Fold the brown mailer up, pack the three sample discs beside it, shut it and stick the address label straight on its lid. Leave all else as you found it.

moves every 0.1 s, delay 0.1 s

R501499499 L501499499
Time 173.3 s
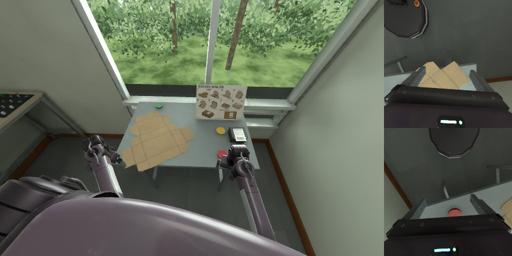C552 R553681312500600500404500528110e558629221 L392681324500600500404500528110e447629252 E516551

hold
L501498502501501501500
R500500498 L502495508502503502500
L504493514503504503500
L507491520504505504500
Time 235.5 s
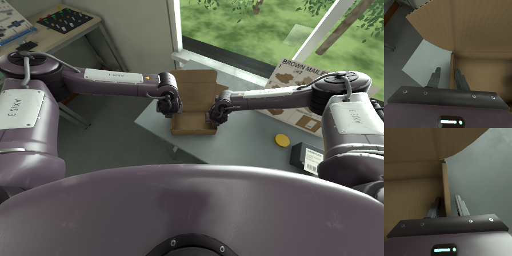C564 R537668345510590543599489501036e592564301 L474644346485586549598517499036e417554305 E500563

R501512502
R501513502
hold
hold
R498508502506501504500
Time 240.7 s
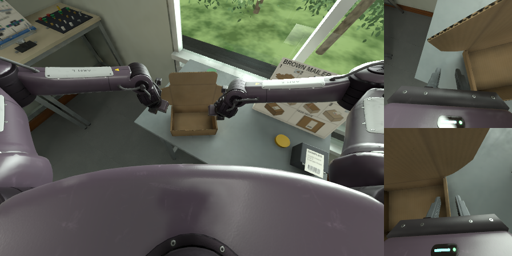C564 R538648344501588548600500498036e602554296 L459644347495594534594517469036e402549296 E500563

R541500486498516502540 L475492504490515501500
R544506484497517502539 L477486503490515502500
R544507483497517502500 L479481501489516502500e500486499
R544507483497517502500 L486483500491512501500e502488501
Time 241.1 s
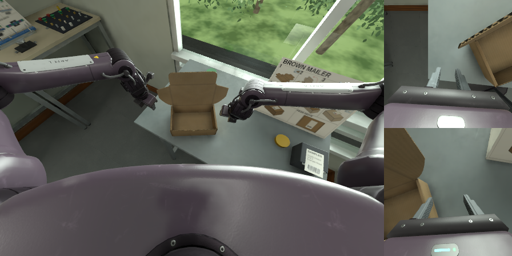C564 R555648338509590543597503474076e612553287 L447639349499598520583512445036e396546290 E500563

R544507483497517502500 L494492500e504494503
R544507483497517502500
R544507484497517501500
R543507484497517501500
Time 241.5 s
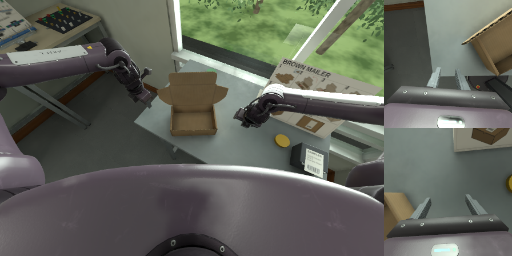C564 R574652331516592536586504450093e621553275 L445637349500599514578509439036e396542290 E500563

R543507483497517502500
R543507482497518502500
R543506483497517502500e509496479
R542506483498517502500
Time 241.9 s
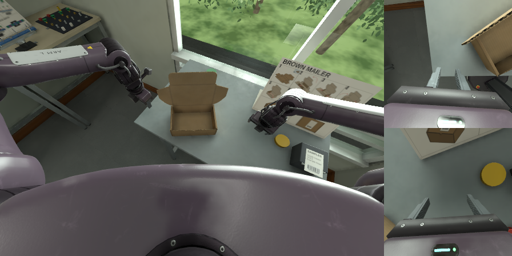C564 R593655324522594526570504429094e628554263 L445637349500599514578509439036e396542290 E500563

R542506483498517501500
R542507483497517502500
R542506484497517502500
R542506483497517502500
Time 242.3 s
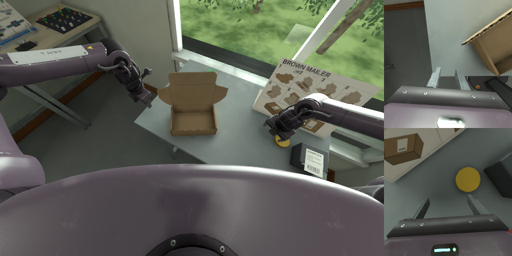C564 R612658317524596517549503413094e631553253 L445637349499599514579509439036e396542291 E500563

R542506483497517502500
R532504486498513501500
R514502493499506500500
hold
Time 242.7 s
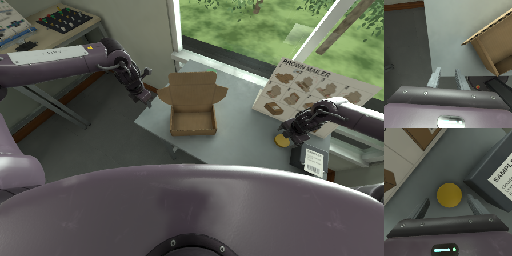C564 R628660310525597508529500404094e632553246 L444637350499599514579509439036e396542291 E500563

hold
hold
hold
hold
R499498498 L498499499
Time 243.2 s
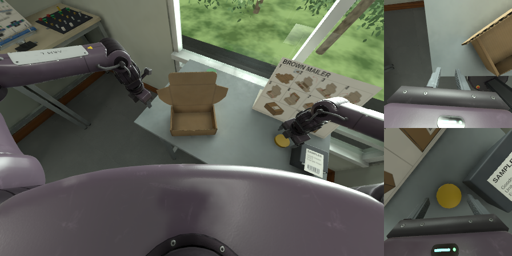C564 R628661311525597507529500404094e633553246 L445637349499599514579509439036e396542291 E500563

hold
hold
hold
R501515499
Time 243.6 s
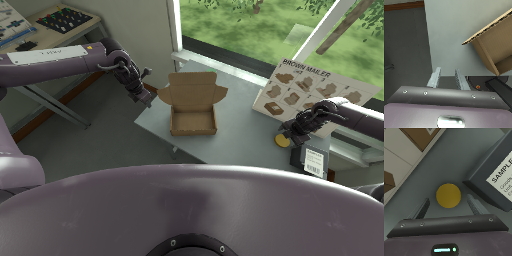C564 R628660310525597507529500404094e633553246 L444637350499599514578509439036e396542290 E500563

R502529498
R501525498 L499500499
R500513499
hold
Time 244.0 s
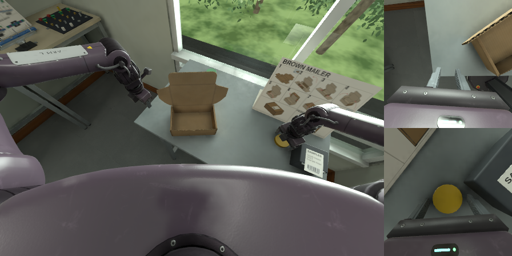C564 R628669310525597507529500404094e632554250 L444637350499599514579509439036e395542290 E500563

hold
R499499499500500500460
R499499500500500500460
R499499499500500500460
